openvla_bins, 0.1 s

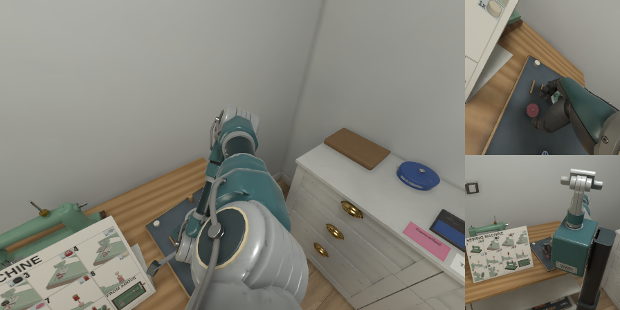R -167 319 678, 0 73 68, -54 -57 62, 47, tips 15 16 125, 24 78 125, 6 78 126, -10 41 66, -21 39 59. Base. Head -80 43. Camera 755, 0 -73 -68

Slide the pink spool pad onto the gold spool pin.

128 132 131 128 128 128 124 128 128 128 128 128 128 128 128 128 128 128 128 128 128 128 128 128 128 128 128
